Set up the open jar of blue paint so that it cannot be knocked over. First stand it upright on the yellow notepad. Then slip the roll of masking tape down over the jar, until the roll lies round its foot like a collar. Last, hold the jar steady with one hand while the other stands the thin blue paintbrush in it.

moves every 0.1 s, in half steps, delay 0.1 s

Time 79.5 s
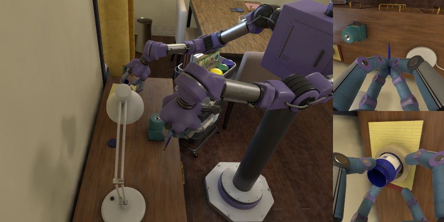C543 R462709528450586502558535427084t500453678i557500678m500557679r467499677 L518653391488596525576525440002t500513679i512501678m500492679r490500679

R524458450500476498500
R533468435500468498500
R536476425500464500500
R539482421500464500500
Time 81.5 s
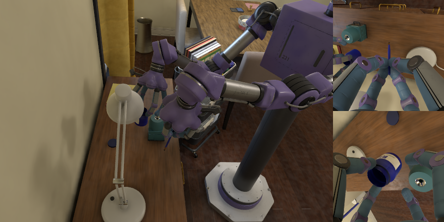C543 R493683444481586454589535529084t500453678i557500678m500557679r467499677 L518653391488596525576525440002t500513679i512501678m500492679r490500679

R540544423498472500500
R540554429498474500500
R537562435500478500500
R537564439500480500500
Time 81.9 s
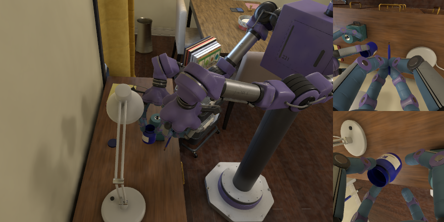C543 R502693427492587451581535548084t500453678i557500678m500557679r467499677 L518653391488596525576525440002t500513679i512501678m500492679r490500679

R537564443500482502500
R532558450498484502500
R525548460498488500500
R519536469500492500500
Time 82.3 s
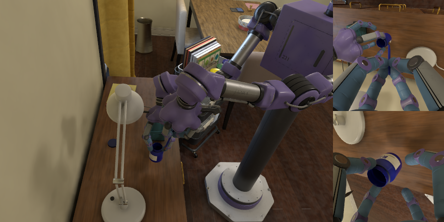C543 R510706415498587450573535559084t500453678i557500678m500557679r467499677 L518653391488596525576525440002t500513679i512501678m500492679r490500679

R514528477500494502500
R509516487
hold
hold
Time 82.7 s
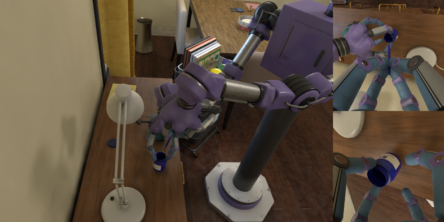C543 R513713409501587450570535562084t500453678i557500678m500557679r467499677 L518653391488596525576525440002t500513679i512501678m500492679r490500679

hold
L498522504
L496546506
L495558508500502500500
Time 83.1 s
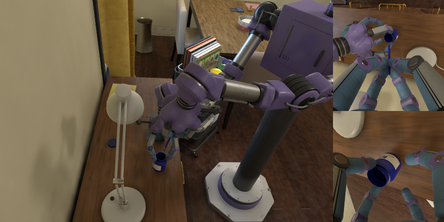C543 R513713410500587450570536562084t500453678i557500678m500557679r467499677 L518655391488596525576525440002t500513679i512501678m500492679r490500679

L495558508
L497556508502502502500
L498558506502502502500
R500500500500498500500 L498556504500502502500
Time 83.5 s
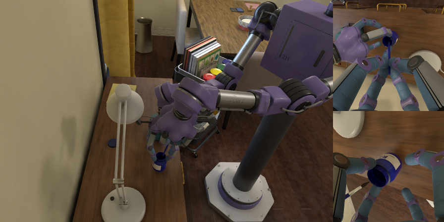C543 R513713410500587450570536562084t500453678i557500678m500557679r467499677 L517666392488596525575525439002t500513679i512501678m500492679r490500679

L498554506500502502500
L497546508
R500498500 L498538506
L498528504500502502500
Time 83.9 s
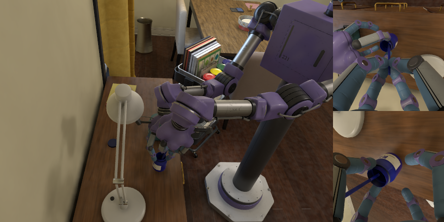C543 R513713410501587450569536563084t500453678i557500678m500557679r467499677 L517679394488596526574526438002t500513679i512501678m500492679r490500679

L500524502
L500514500t500488493r511503494
hold
hold
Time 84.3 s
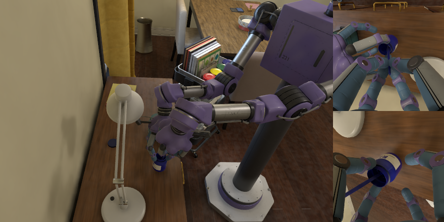C543 R513713410501587450569536563084t500453678i557500678m500557679r467499677 L517684394487596526573527437002t500513679i512501678m500492679r490500679

hold
hold
hold
L500500498t500491495i494502496m499506496r509503495
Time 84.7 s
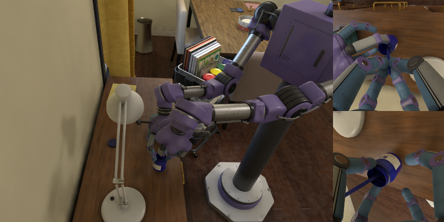C543 R513713410501587450569536563084t500453678i557500678m500557679r467499677 L516683394487596526573527438002t500513679i512501678m500492679r490500680

L502500496t500497499i498501499m500502499r503501499
L505496490t500501500i501500500m500499500r499500500
L507490487t500503500i503500500m500497500r497500500
L510480481t500505499i505500500m500495500r495500499
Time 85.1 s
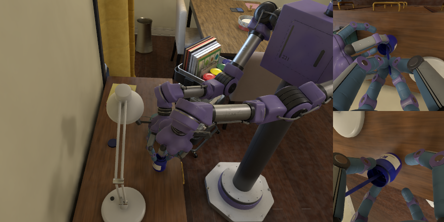C543 R513713410501587450569536563084t500453678i557500678m500557679r467499677 L517683393487596526573527438004t500515680i512500679m501491679r489500680

L512468475t500516499i518500500m500479500r481500499
L519452465t500526499i527500500m500470500r472500499
L524440456t500528500i532500500m500465500r467500500
L526438448t500519500
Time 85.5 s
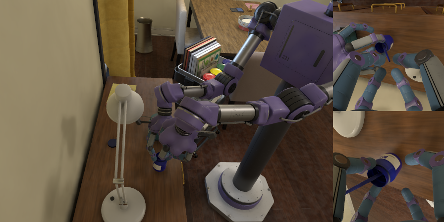C543 R513713410501587450569536563084t500453678i557500678m500557679r467499677 L520677388487596526573527438036t500531679i527500678m500475678r474500678

L524444448
L517466467
L507488489
hold
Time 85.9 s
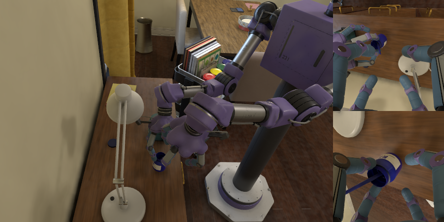C543 R513713410501587450569536563084t500453678i557500678m500557679r467499677 L524665378486596526573527438079t500549679i549500678m500451679r451500679

hold
hold
R491486509500506500500
R482470521500512500500
